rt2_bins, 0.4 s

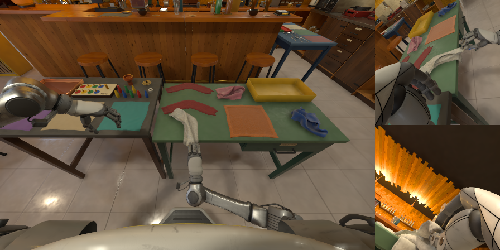R 474 -22 822, 97 0 -26, 26 0 97, 0, tips 19 49 131, 24 63 135, 6 61 134, -11 59 131. L 461 343 1000, 0 0 -100, -50 87 0, 69, tips 12 -8 134, 25 -94 135, 7 -93 135, -11 -94 131. Base. Head 0 50. Camera 130 2 1415, 64 0 -77, 0 -100 0

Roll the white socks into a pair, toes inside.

0 121 126 122 128 128 128 255 128 128 128 128 128 128 128 128 128 128 128 128 128 128 128 128 128 128 85 128 128 128 128 128 128 128 128 128 128 128 128 128 128 128 128 128
